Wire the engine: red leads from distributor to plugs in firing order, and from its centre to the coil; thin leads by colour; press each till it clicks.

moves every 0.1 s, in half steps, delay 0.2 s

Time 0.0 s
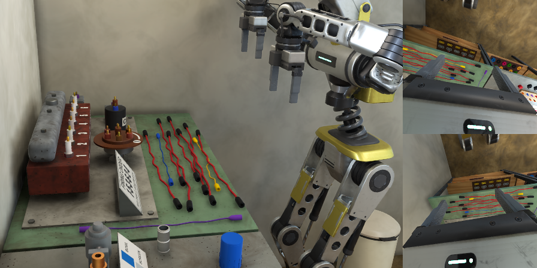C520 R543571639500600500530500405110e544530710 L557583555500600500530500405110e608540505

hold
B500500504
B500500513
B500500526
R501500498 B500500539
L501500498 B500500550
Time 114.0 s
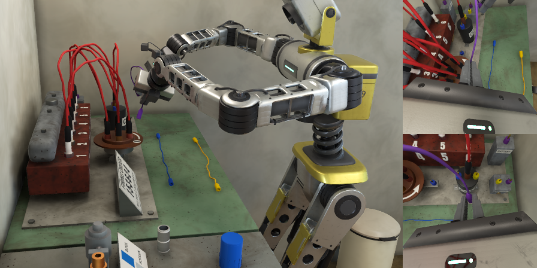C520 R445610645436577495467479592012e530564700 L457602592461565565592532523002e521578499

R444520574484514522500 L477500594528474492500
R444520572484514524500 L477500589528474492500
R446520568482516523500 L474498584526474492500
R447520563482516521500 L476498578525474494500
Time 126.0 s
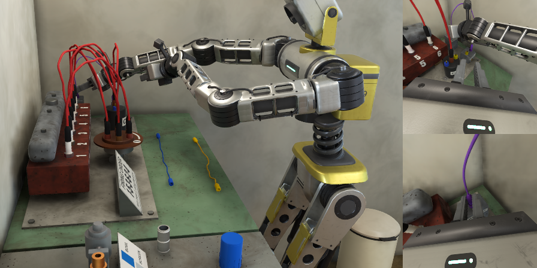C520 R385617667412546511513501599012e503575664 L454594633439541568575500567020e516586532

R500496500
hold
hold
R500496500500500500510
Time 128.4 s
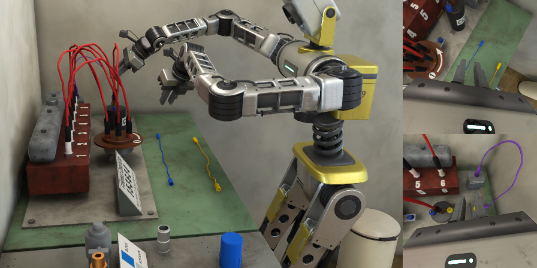C520 R422600658428569504475469592020e524552692 L475608605465583543586510550020e516576514

R561516480522478480500 L543526447477508488500
R561518480522478478500 L542528444476506490500
R562520479524478479500 L542528444476506490500
R562524479523478480500 L542528444477508488500
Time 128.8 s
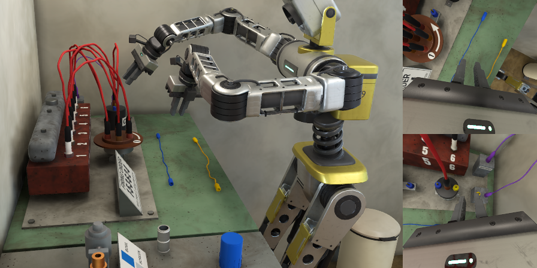C520 R436603654438578505455459579020e527550694 L484613593475592530590511543020e518574508

R563526481522476480500e501510504 L541530446477508488500
R563526481522476480500 L541530446477508488500
R561528480522478480500 L541532446477508488500
R559530480523478480500 L539532448477506488500
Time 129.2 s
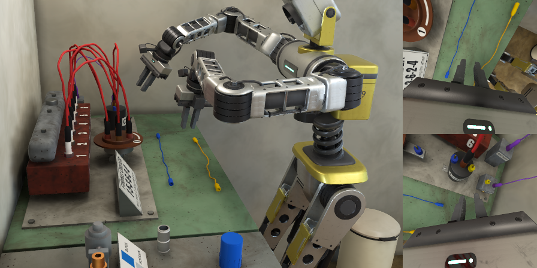C520 R450608649449586509436455562020e528550695 L494619581483598514593510536020e519574503

R559532480523478480500 L538534449477506488500
R559532482522476480500 L537536451477508488500
R557532481522476480500 L537536453477508488500
R555534480523478480500 L534536456477508488500
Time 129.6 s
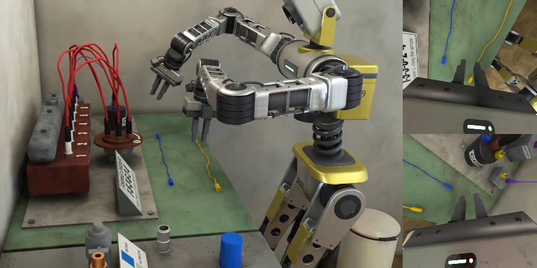C520 R463615645460590517420457542020e526550693 L502627569493600498595508530020e520574500

R555538480523478480500e472508476 L531538458477508488500
R554538482522478480500e472512476 L527538463477508488500
R552536484522478480500 L525536468478506491500e496502513
R550536483523476480500 L522530473482504492500e494490511
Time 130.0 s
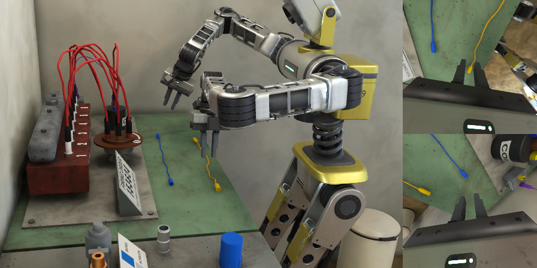C520 R476622641470591527409464519020e521550689 L510635559501598480597504522020e521576499

R547538484523476480500 L513520481487504494500e494488511
R547538486522478480500 L508512490e497488503
R544538487522478480500 Le499494504
R540538486522478480500
